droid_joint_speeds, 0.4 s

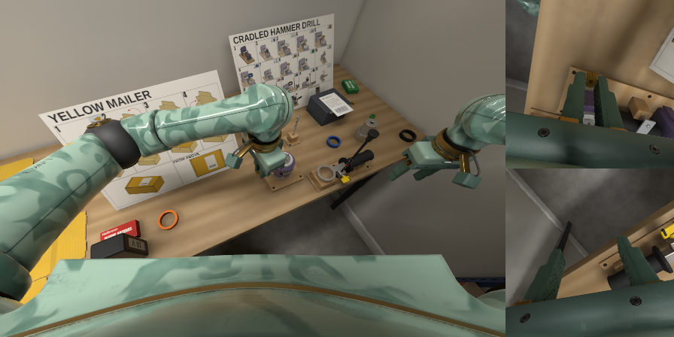R joints 98 86 -111 118 108 -89 60, 348 -420 119, 0 0 -100, 0 100 0, 61. L joints 68 8 -78 102 114 -130 76, 362 -26 128, -1 1 -100, 87 50 -1, 12. Torso joints 395. Base. Camera 115 -1 556, 51 -1 -86, -1 -100 0

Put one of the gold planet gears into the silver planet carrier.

[0.00, 0.00, 0.00, 0.00, 0.00, -0.01, 0.01, 0.44, 0.10, -0.63, 0.24, -1.05, -0.21, 0.00, -0.69, 1.00, -0.001, 0.000, 0.000, 0.000]
